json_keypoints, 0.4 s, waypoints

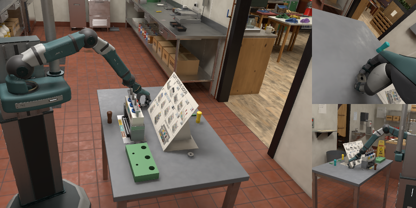R 43 676 866, 0 1 -100, 0 100 1, 23, tips 16 26 124, 21 65 126, 4 63 126. Base. Camera 1329 -102 1714, -72 49 -49, 53 84 7
{"arm": {"points": [43.9, 674.5, 986.3, 43.3, 654.5, 866.0, 43.5, 697.2, 866.5], "thumb": [15.5, 26.4, 124.1], "index": [20.7, 64.8, 125.6], "middle": [4.1, 63.3, 125.7]}, "base": [0.0, 0.0, 0.000]}

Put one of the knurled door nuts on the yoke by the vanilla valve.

{"arm": {"points": [56.2, 650.8, 1108.4, 55.6, 638.4, 988.2, 56.2, 666.5, 988.6], "thumb": [16.4, 36.5, 122.0], "index": [20.3, 58.3, 124.1], "middle": [4.3, 59.0, 124.4]}}
